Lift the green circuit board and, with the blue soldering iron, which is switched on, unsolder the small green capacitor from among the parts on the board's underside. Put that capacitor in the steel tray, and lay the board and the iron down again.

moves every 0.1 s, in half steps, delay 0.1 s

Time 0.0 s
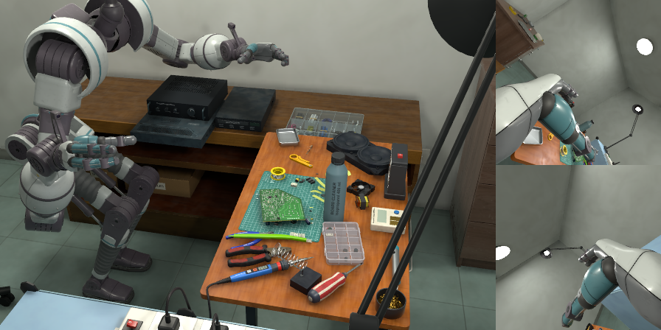C533 R426655509599487496492468406119t521486652i530630654m506630655e334763592 L508676686495491401400504505119t521513652i530370654m506370654e417720824

hold
Le505484510
Le511462523
Le514450529
Le515452525
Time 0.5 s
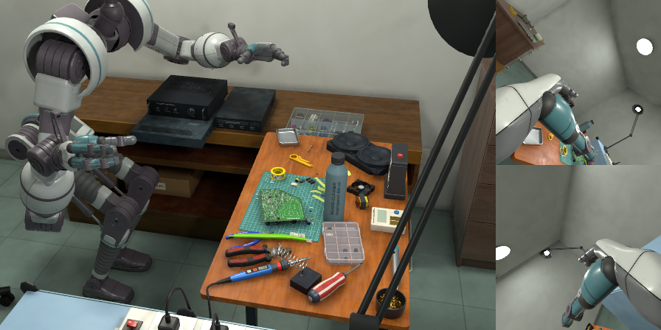C533 R426655509599487496492468406119t521486652i530630654m506630655e334763592 L508675686495491401400504505119t521513652i530370654m506370654e418714828

Le513460521
Le511464517
Le509468515
Le507472512
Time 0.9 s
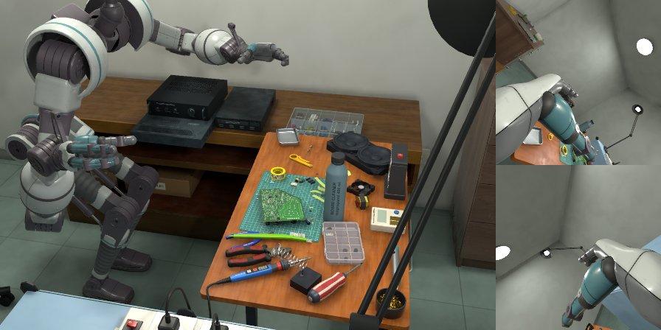C533 R426655509599487496492468406119t521486652i530630654m506630655e334763592 L508675686495491401400504505119t521513652i530370654m506370654e421707831

Le507476510
Le508478508
Le508478508
hold
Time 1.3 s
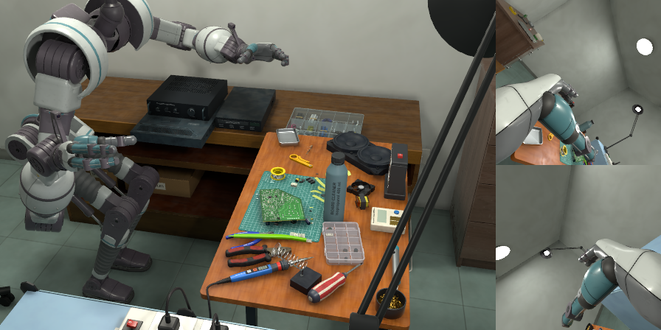C533 R426655509599487496492468406119t521486652i530630654m506630655e334763592 L508675686495491401400504505119t521513652i530370654m506370654e422703833

Le506480506
L500500500
Le508476508
hold
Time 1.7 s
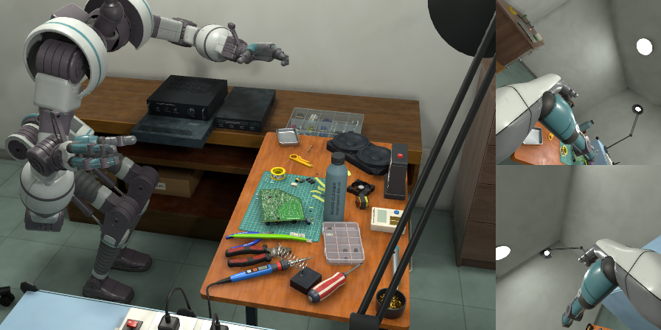C533 R426655509599487496492468406119t521486652i530630654m506630655e334763592 L508676686495491401400504505119t521513652i530370654m506370654e423699835

Le508480506
hold
hold
hold
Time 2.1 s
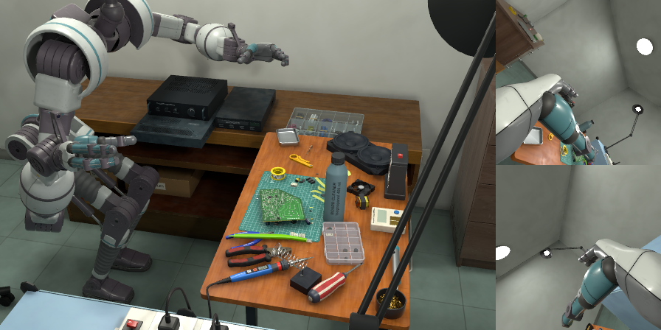C533 R426655509599487496492468406119t521486652i530630654m506630655e334763592 L508675686495491401400504504119t521513652i530370654m506370654e424697835

R510506499500502506500t500501501i500499501m500498500 L501502484502500500500
R520512497497504512500t500505501i500495501m500495500 L502506466506500500500e533500486
R532520494495504520500t500508501i500492501m500492500 L505512444510498499500e550510473
R543526492494506526500t500511501i500491500m500490500 L506514430512496499500e560520461
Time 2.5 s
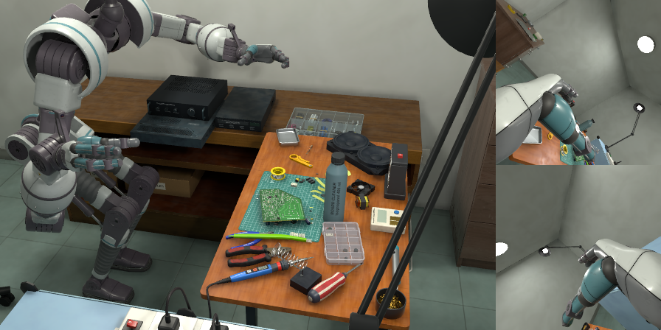C533 R430658508600497494493465407110t521492653i530619657m506624654e335763590 L509677678496495400400504504119t521514652i530370654m506370654e430698832

R549530491494508532500t500512501i500495499m500489500 L505516416514496499500e571534446
R557532491494510534500i500497498m500489500 L506520404516496499500e580542433
R561534490492510536500i500496499m500489500 L508522394518496499500e589540419
R563536490492510538500t500501498i500493499m500489500 L508520392518496499500
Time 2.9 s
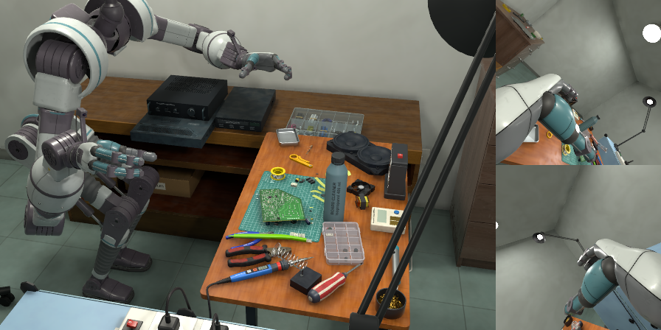C533 R442666505597520487496459409089t521503654i530614655m506610654e338760582 L511682658498506400400505502119t521514652i530370654m506370654e445706819

R561536490494510540500t500504499i500491500m500489500 L508520392520496499500
R561536490494510538500t500508500i500490500m500489500 L506520394520496497500e582528403
R563536490492508538500t500510500i500489500m500489500 L506520394518496497500e578524398
R563538490492508538500t500511500i500489500m500489500 L508522394518496499500e572522394
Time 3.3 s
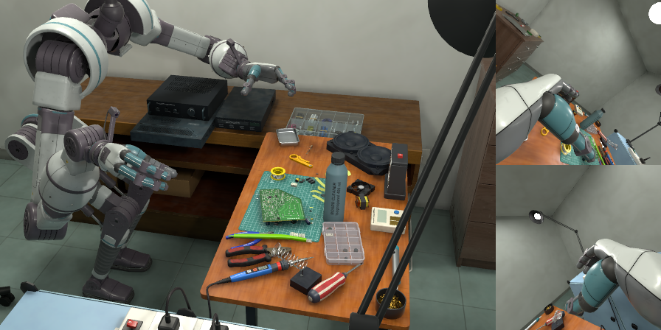C533 R453674503589541480500455411070t521510654i530603655m506598655e342756572 L512686639501517401400506500119t521514652i530370654m506370654e462712799

R563536490492510538500t500510500i500489500m500489500 L508520392518496499500e567518390
R565536492492510538500t500510500i500489500m500495500 L508520394518496499500e561514385
R565536492494510538500t500510500i500494500m500495500 L506520394518496497500e557510385
R565538490494510538500t500510500i500495500 L506522392518496499500e553504383
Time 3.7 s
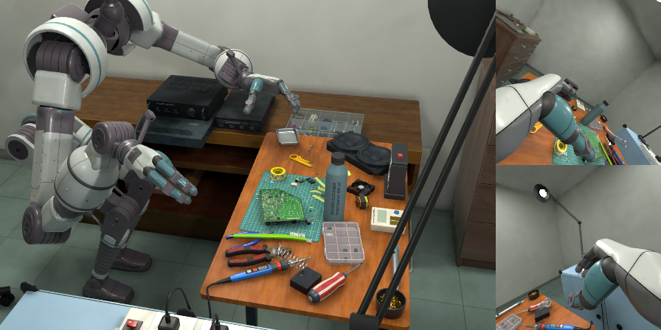C533 R466682501574561471507451413046t521522654i530589655m506588655e349749560 L514691617503529404400507499119t521514652i530370654m506370654e475716777

R565538490494510538500t500502500i500497500 L508520392518494499500e547498381
R565540490494508538500t501512498i500488498m500494499 L508520392518494499500e541496380
R563540488496508538500t500501500i500498500m500499500 L506520394518496497500e535492380
R561542486500506538500t500503500i500499500 L506522392518496497500e531488382
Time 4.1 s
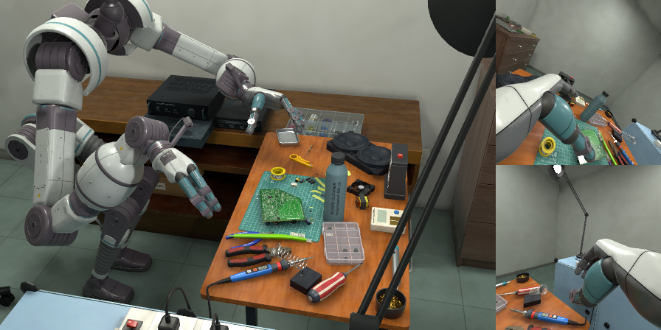C533 R478691499553577464514450414030t522532653i530581654m506583654e359741548 L515696595506541409400508497119t521514652i530370654m506370654e483715752

R555540483506504538500i500504501 L508524394518496499500e525486381
R545542479514502537500m500502500 L508526394516496499500e517486385
R537540476520502533500m500501500 L506532398514496499500e512482393
R531538476524500529500 L506542402512496499500e508478402
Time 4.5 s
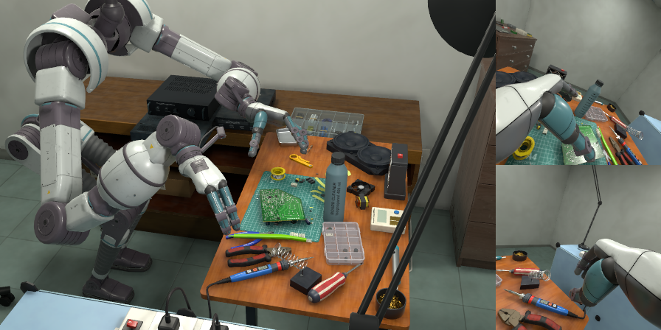C533 R487700495530590469523462411034t522530653i530585655m506585654e372732540 L517702574508551414401510496119t521514652i530370654m506370654e487712729

R525538477526500528500 L507554412508496498500e499492416
R523536475529500526500 L507564422e486510429
R523538475529500526500 L503560442
R523536475527500526500 L502544462500500500500
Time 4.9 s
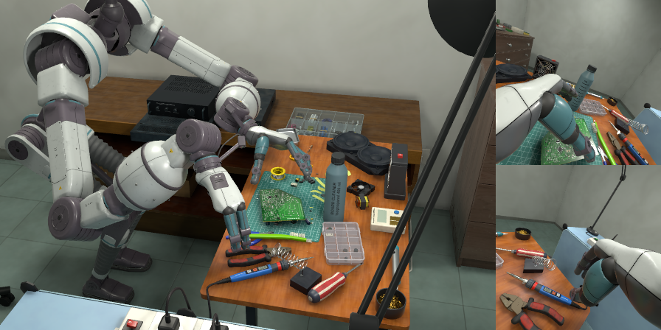C533 R492709491512599488529485405034t522531653i530585655m506586654e384725537 L518713558510554417401511495119t521514652i530370654m506370654e486712714

R519530481521500521500 L501526482
R513518489515500515500 L502510494
R506510494
R502504498502500502500
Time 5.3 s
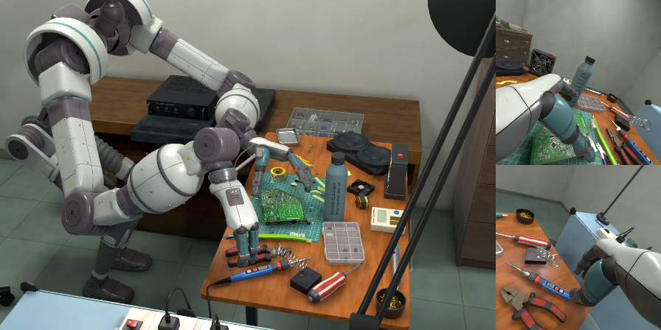C533 R494714488500600500529500404034t522531653i530585655m506586654e392721536 L518716555510554417401510495119t521514652i530370654m506370654e484714712

L500500500
hold
hold
R504508502 L500508496
R510524507 L499520488
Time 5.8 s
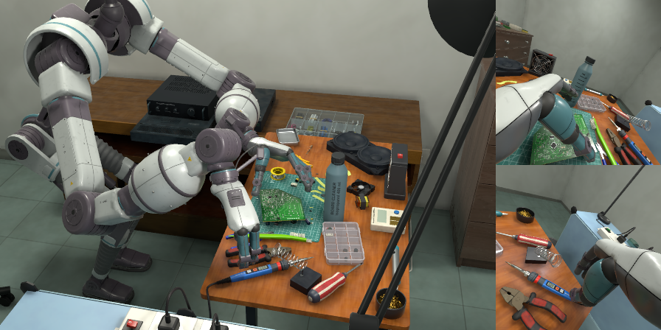C533 R494714488500600500529500404034t522531653i530585655m506586654e392722536 L518717555510554417401510495119t521514652i530370654m506370654e484714712

R517546513 L499536482e489512487
R525564516 L499550480e487516485
R521566513 L501552486e484520491
R512558509 L500544494e486520497
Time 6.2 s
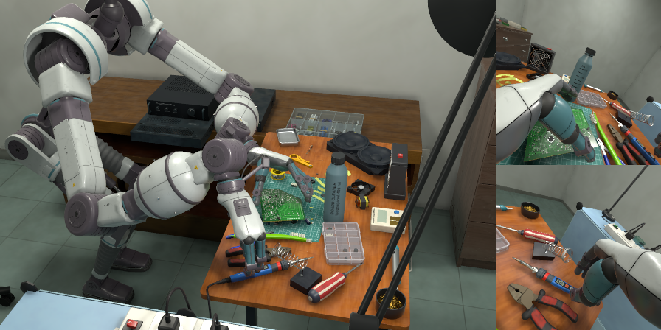C533 R498725491500600500529500404034t522531653i530585655m506586654e392726540 L518726551510554417401510495119t521514652i530370654m506370654e482717709

R502542504 L500530500e490514501
R500526502 L498520500e494510502
R500516500 L498516500e496506500
R500514500 L500512500
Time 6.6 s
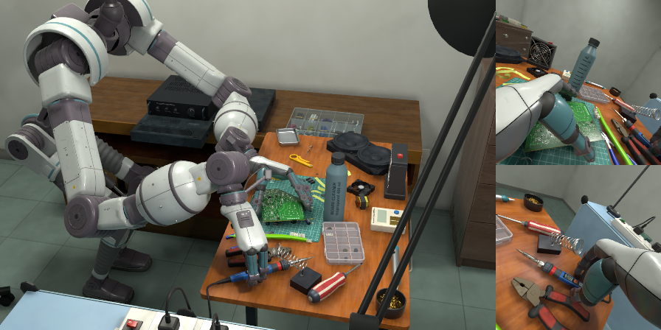C533 R499732492500600500529500404034t522531653i530585655m506586654e390729542 L518731551510554417401510495119t521514652i530370654m506370654e480719709

R498512500 L500508500
Rt499499500 L500504500
hold
Rt499498500
Rt498498500
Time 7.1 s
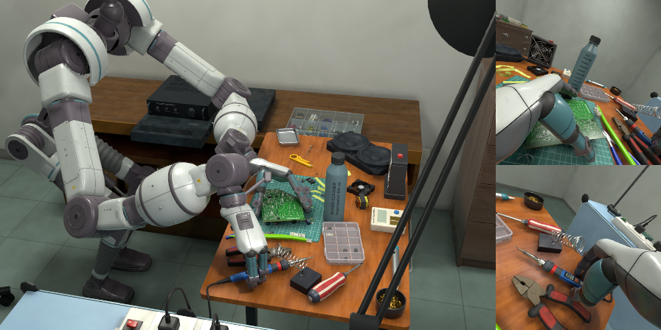C533 R499733492500600500529500404033t522531653i530585655m506586654e390729542 L518732551510554417401510495119t521514652i530370654m506370654e480720709

Ri500501500 L500502500
Rt498497500 L500504500
L502506500
Rt498497501 L502506500
L500506500
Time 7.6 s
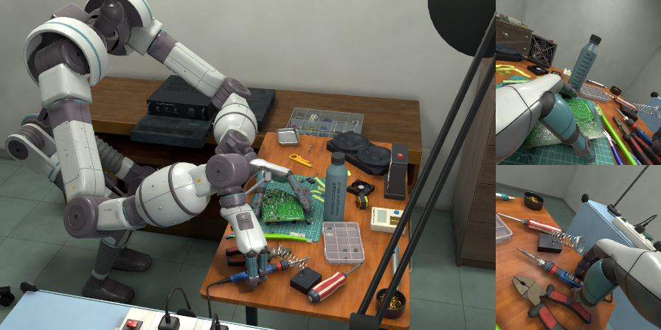C533 R499733492500600500529500404034t522531653i530585655m506586654e390729542 L518732551510554417401510495119t522514652i530370654m506370654e479720709

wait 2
Rt498498500
R500504500t499503500i500496500m500496500 Lt498496501i500503501m500504500
Rt500505500i500495500m500495500 Lt498493501i500507501m500508500
Ri500495500m500495500 Lt498490501i500510501m500511500
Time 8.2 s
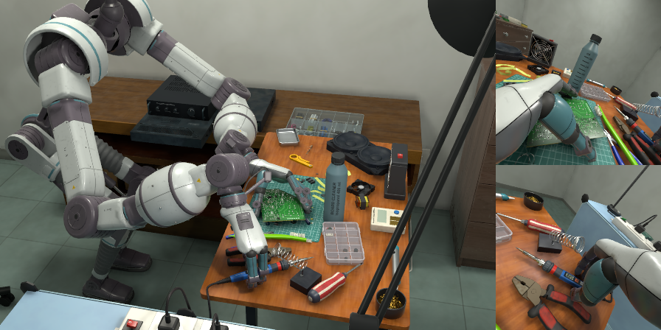C533 R499732492500600500529500404032t522532653i530584655m506584654e390729542 L518733552510554416401510495119t523513652i530372654m506371654e479721709

R500504498t500505500i500495500m500495500 L502504498t498488501i500510500m499511500
Rt500505500i500495500m500495500 Lt498493500i500497500m499505500
Rt500506500i500495500m500495500 Lt498498500i499496500m499501500
Rt500506500i500495500m500495500 Lt499487502i499509501m500505500
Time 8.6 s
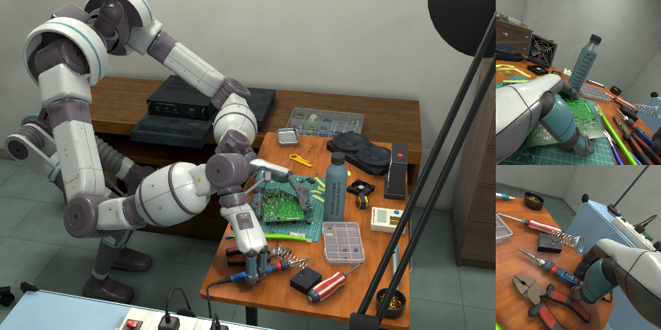C533 R498732492500600500529500404021t522536654i530577655m506577655e390729542 L518732551510554416401511495106t523504653i530377655m506380654e479721709

Rt500507499i500495500m500495500 Lt499473502i499522502m500510501
Rt500503499i500494500m500495500 Lt500461500i499527501m500514500
Rt500509498i500496499m500498499 Li499518501m500516500
Rt502522493i500488495m500495497 Lt500465499i499520500m500518500
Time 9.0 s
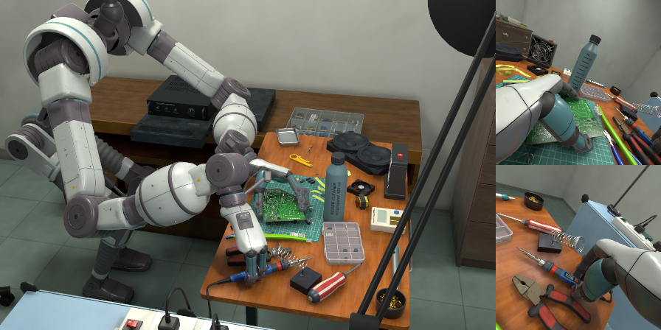C533 R498732492500600500529500404015t522537654i530573655m506573655e390729542 L518732551510554416401511495096t523498654i530384656m506380654e479721709

Rt503535487i500481491m501491495
Rt504537485i499479491m501489495
Ri499478491
Lt499470500i499520501m501517500
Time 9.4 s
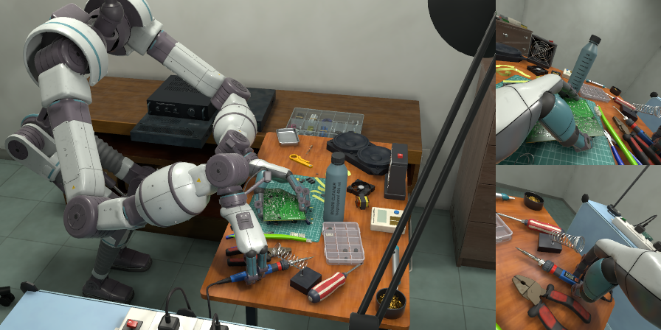C533 R498732492500600500529500404013t522540653i530573654m506573654e390729542 L518732551510554416401511495094t523497654i531384655m506380654e479721709

Lt499471500i498519501m501516500
R500500498m500488495 L502502500t499473500i498518501
R500490500 L502490498
R496474504498500498500 L502474500
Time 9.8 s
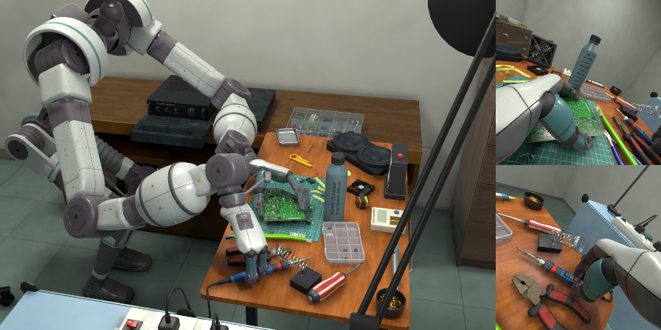C533 R498732492500600500529500404012t522540653i531573655m506573654e390729542 L518732551510554416401511495095t523497654i530384655m506380654e479721709

R485452513492500494500e483494489 L500446502e518472497
R471436522487500489500 L500426508504500498500e526460500
R463422522479498485500 L499416520510498493500e534448504
R461420518473498482500 L502420534519496485500e539440510
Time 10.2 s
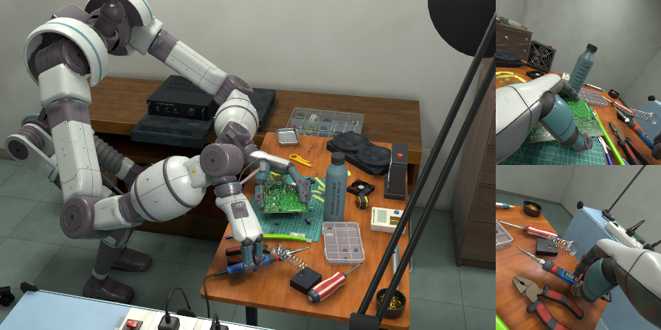C533 R495722494506600493529492405012t522540653i531573655m506573655e384728540 L518721552511555417401512495095t522497654i530384655m505380654e484714709

R463416518471496480500 L505428546527496482500e541434516
R468420528471494482500 L507438552531496480500e539432516
R483428551473488488500 L505442554531496478500e535432518
R498444572476482497500 L507444554531496478500e533432516
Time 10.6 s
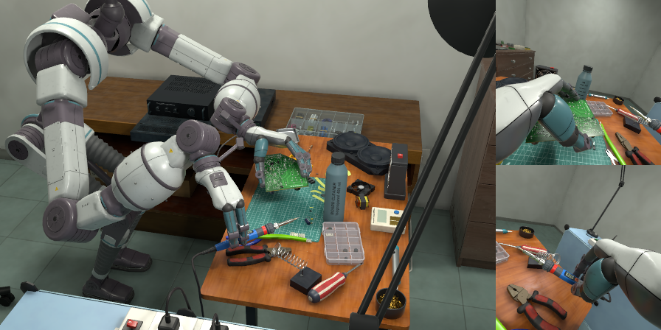C533 R488705498519594473530468410012t522540653i531573655m506573655e374728537 L520708562521567429403525495094t522497654i530384655m505380654e492701713

R511462581482480503500 L507444554531496478500e531430514
R517476577488480507500 L507446554533494478500e527432512
R516486561494484506500 L507446552533494478500e525428512
R512490541496488504500 L507444552533496478500t501474500i498517501e523426511
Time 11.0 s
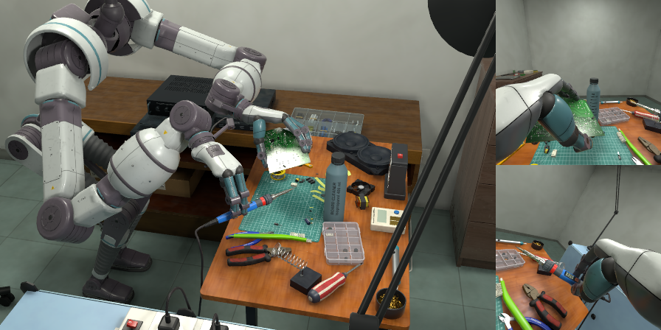C533 R491698513522591464542458419012t522540653i531573655m506573655e375726536 L521697574535576445409541499094t522497654i530384655m505380654e497687716

R507496520 L505446554533496480500e521428513
L505446554531494480500e519428515
R500500500 L507446552531494478500
L507448552533494478500
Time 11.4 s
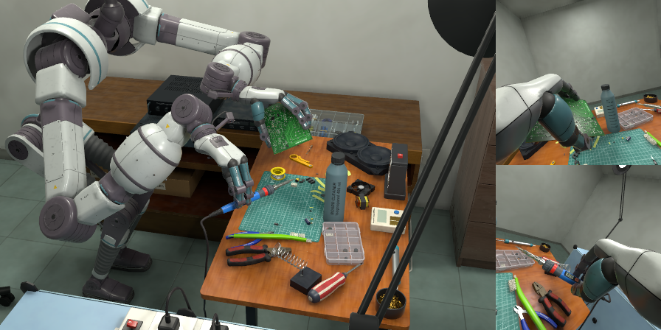C533 R492697517523591464545458422012t522540653i531573655m506573655e376726536 L523686586548580464416554506094t523497654i530384655m505380654e501673719

L505448552533494478500
L505448554531494478500t500475500m502515500e509428517
L507448554531494480500e509424521
L507448552531494480500t500476500e507426522
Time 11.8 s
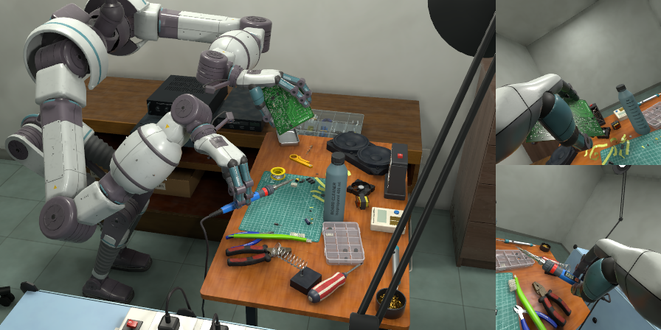C533 R492697517523591464545458421012t522540653i531573655m506573655e376726536 L525676598562577483425564516094t523497654i530384655m505380654e503659723

L505452550531496480500i498516500e503434520
L505454546529496480500i498516501m503515500e501438520
L504466538521496485500t500477501i498515501e499452514
L503478524515496491500t500479501i498514501m503514500e500470508
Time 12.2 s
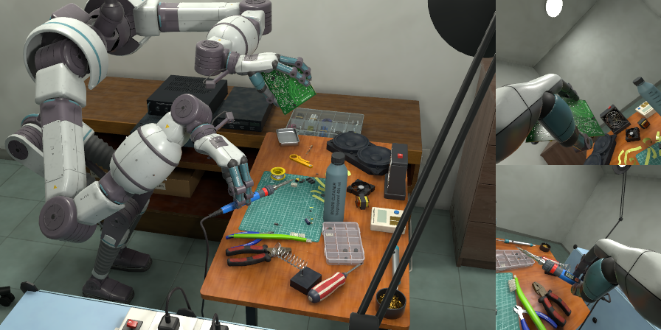C533 R492697517523591464545458421012t522540653i531573655m506573655e376726536 L527666608573569500434570528094t523497654i530384655m505380654e503647727

L503488512t500480501i498513501e500486504
Lt500478501
Lt500476501i498514501
hold
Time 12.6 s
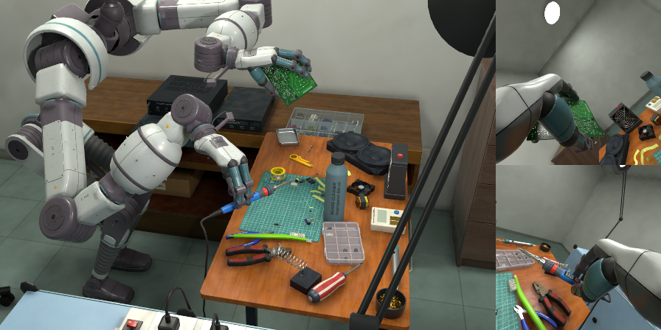C533 R492697517523591464545458421012t522540653i531573655m506573655e376726536 L527664611574567504436570530095t523498654i530384655m506380654e503645728

hold
Lt500474500i498516500m502515500
Lt500473500i498517501m502516500
hold
L500504504496502502500t500474500i498516501m502515500
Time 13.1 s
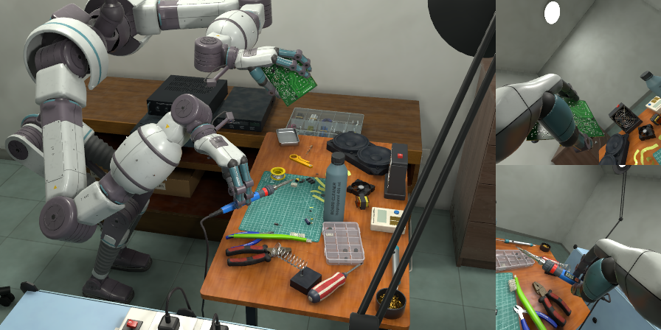C533 R492697517523591464545458421012t522540653i531573655m506573655e376726536 L527664611574567504436570530094t523497654i530384655m506380654e503645728

Rt505535486i498477490m501487494 L499512512492502506500t500476500
L501524524485504513500
R502500502 L500534532477506519500t500477501i498515501
R505498514496494500500 L502542538471508520500t500479501i498514501m502514501e496558572
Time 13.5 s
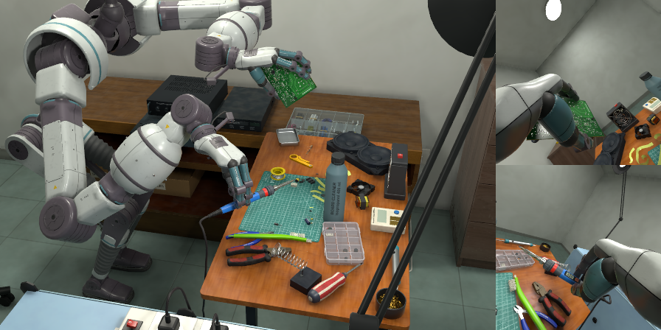C533 R492697517523591464545458421012t523540653i528573654m506572654e376726536 L527667614570571497432568526094t523497653i530384655m506380654e504652735

R512498529494490500500 L502544540469508522500i498513501e491558578
R521496551488482499500 L504546540471508522500t500477501e487562581
R530494572484474497500 L504548542471508522500t500475501i498515501m502515500e483564585
R535494586482468495500 L504548542469508522500t500473500i498516500e477562587
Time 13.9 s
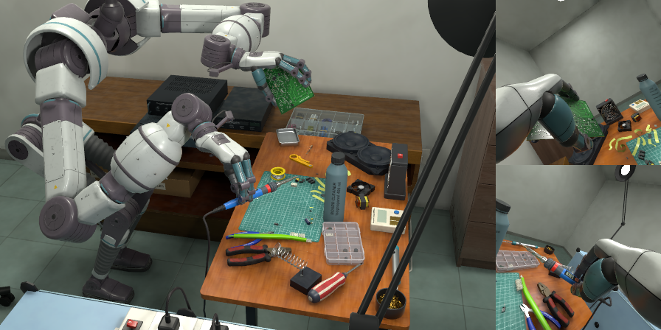C533 R495696524526588461552453429012t523540653i528573654m506572654e376727536 L527677620558578478423562517095t523498654i530384655m506380655e501665752

R539494590482466495500 L502546542469508522500t500472500i498517501m502516500e473560589
R539496592480464495500 L502546540469508522500t501471500i498518501e467558588
R539496592480464495500 L502550540469508522500t501473500i498517501e463556588
R539496590480464495500t503535486m500490494 L504548540469508522500e457552588
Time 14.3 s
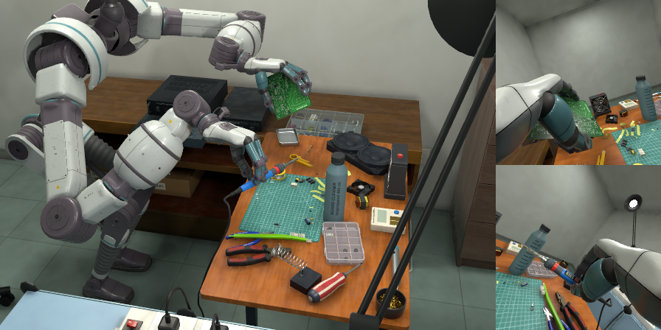C533 R503695542539582457565443450012t523540653i528573654m506572654e376727537 L527687628544579457415551508094t523497654i530384656m506380655e495676769

R541496591482464495500 L504550540469508522500e453552585
R539494590482464495500 L504548540469508522500t500475501i498516501e451546583
R539494590480464493500 L504550540469508522500e447542581
R539494588480464493500 L504550540469508522500e445538579
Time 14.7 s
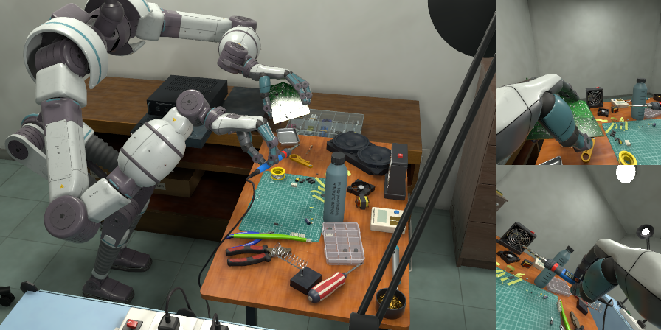C533 R513693563553573457573435479012t523540653i528573654m505572653e379727537 L526698636527572436407537503094t523497654i529384656m506380655e485686786

R539494588482464495500 L502550540469508522500t501472500i498517501
R541496589482464495500 L502552540469508522500t501468499i498519500m502517499
R541494589480464495500t502535486m501490496e524490499 L504552540469508522500i498520500
R541496589480464495500e526488498 L504558538471508520500
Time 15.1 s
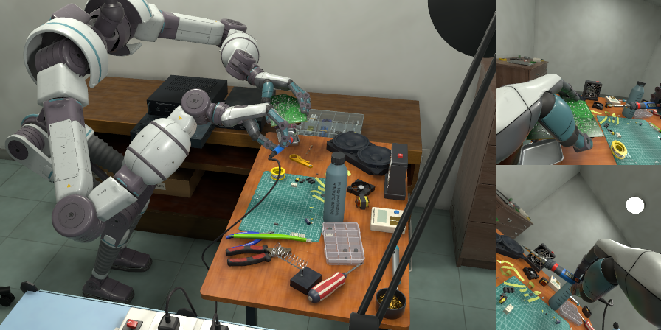C533 R520692579564567461573432502012t523540653i528573654m505572653e385727538 L526706642514562423403524502093t523496654i529384655m506380654e473693800

R539494588482464495500e530486498 L502564534473508518500t500473500i498519501m502517500
R537502588484466495500e532494504 L501570524481504515500t500476501i498517501m502514501
R533508586486470495500e531498510 L501566514490502507500t500479501i498515501
R523518580490478495500e529510518 L502554504m502515500
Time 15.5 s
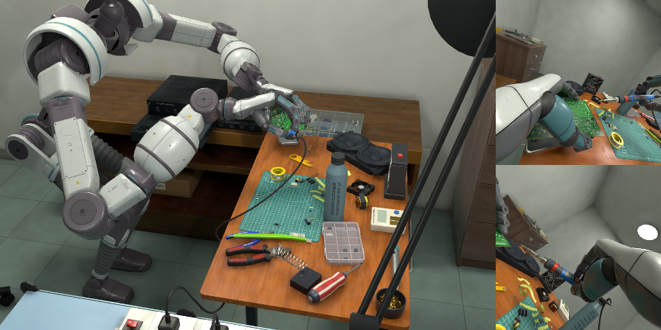C533 R528692598574560469567431527012t522540653i528573654m506572654e392725540 L526719648504549413401513503094t523497654i529384655m506380655e464700806

R514524575492484498500 L500542502t501473500i498517501m502517500
R506534568 L500524500t501471500i498518501
R502536562 L500510500
R499536552500498500500t501534486 Lt501472500
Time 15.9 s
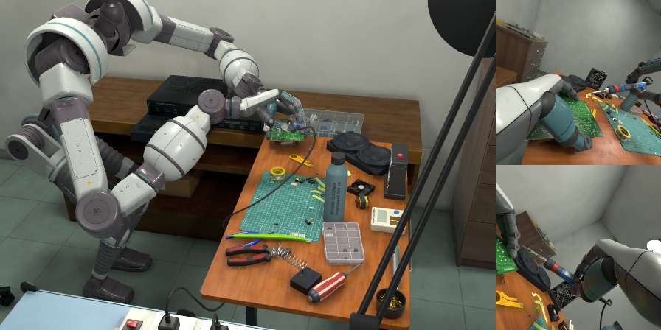C533 R531697613577558473564432537012t522540653i528573654m506572654e396732547 L526726648504549413401513503094t523497654i529384655m506380655e463704805

R500526538500498498500
R499516522
L498498500t500474500i498517501
hold
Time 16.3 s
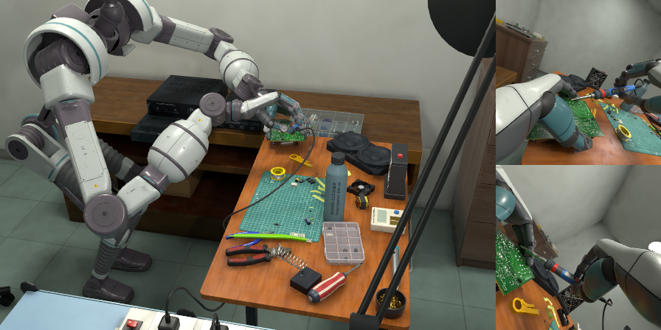C533 R531702620578557473563432537012t522540653i528573654m505572654e397736551 L526727648504549413401513503094t523496654i529384655m506380655e462704805

hold
R496506508
R489512515
R487518519
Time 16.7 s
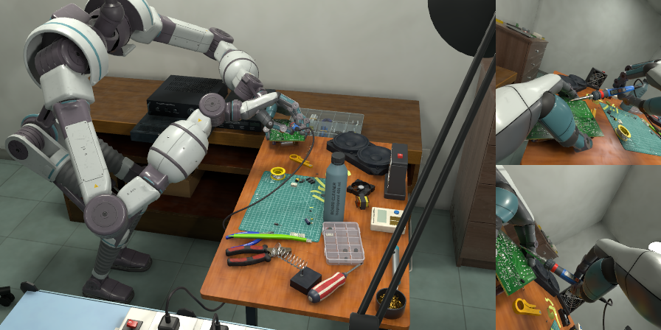C533 R530703621578557473563432537012t522540653i528573654m505572654e396737552 L526727648504549413401513503094t522496654i529384655m506380655e462704805

R487516515
R491510512 Lt501475501i498516501m502516500
hold
hold
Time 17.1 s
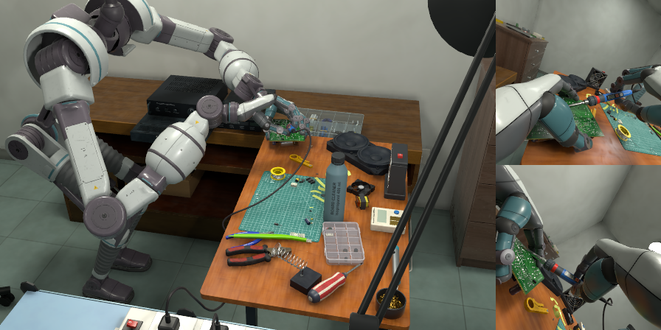C533 R528705623578557473563432537012t522540653i528573654m505572654e395739554 L526727648504549413401513503094t523497654i529384656m506380655e463704805

R500500500 Lt501472500i499518501m502517500
Lt501469499i499520500
Lt501468499m502518499
hold
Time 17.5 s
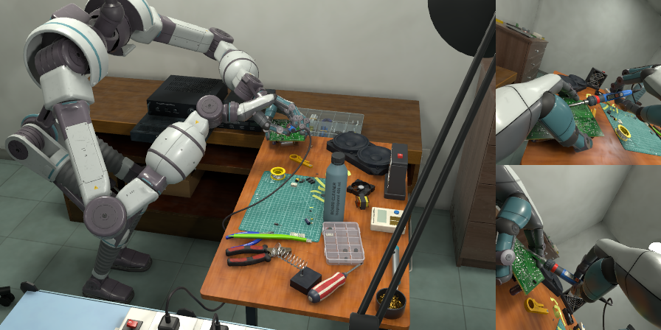C533 R528705623578557473563432537012t522540653i528573654m505572654e395739554 L526727648504549413401513503093t523496654i530384655m506380654e462704805

Lt501472500i498519501m502518500
Lt500477501i498517501m502514501
R500504498 Lt500479501i498515501m502513501
R498508496 Lm502515500
Lt501474500i498517501m502517500
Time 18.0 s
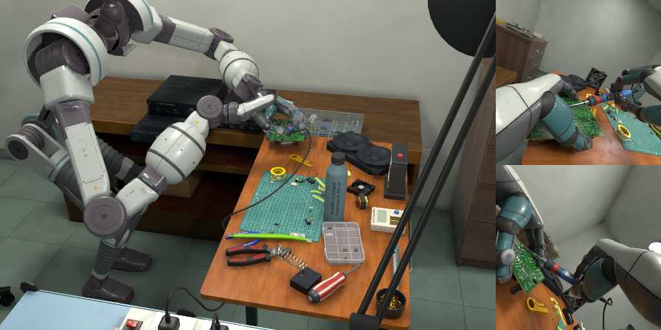C533 R528706623578557473563432537012t522540653i528573654m505572654e394739554 L526727648504549413401513503095t522497654i529384655m506380655e462704805

R500502498 Lt501471500i498519501m502518500
Rt500534487 Lt501470500
Lt501472500
hold
